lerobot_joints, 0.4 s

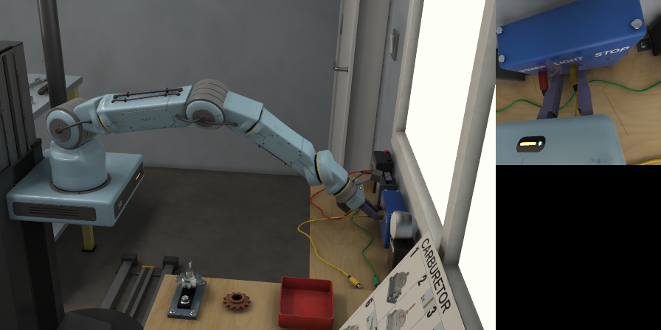R joints 16 70 25 62 84 -11 80, 869 -60 60, 77 -1 -64, -1 -100 -1, 24. Torso joints 532. Base. Camera 663 -1410 799, -8 91 -42, 99 10 2
{"j1.pos": 16.1, "j2.pos": 70.1, "j3.pos": 24.5, "j4.pos": 62.1, "j5.pos": 84.1, "j6.pos": -11.0, "j7.pos": 79.9, "grip.pos": 34, "t1.pos": 531.7, "forward.pos": 0.0, "left.pos": 0.0, "turn_left.pos": 0.0}

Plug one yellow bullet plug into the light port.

{"j1.pos": 17.0, "j2.pos": 68.3, "j3.pos": 24.8, "j4.pos": 64.5, "j5.pos": 82.0, "j6.pos": -11.5, "j7.pos": 82.7, "grip.pos": 34, "t1.pos": 531.7, "forward.pos": 0.0, "left.pos": 0.1, "turn_left.pos": 0.0}
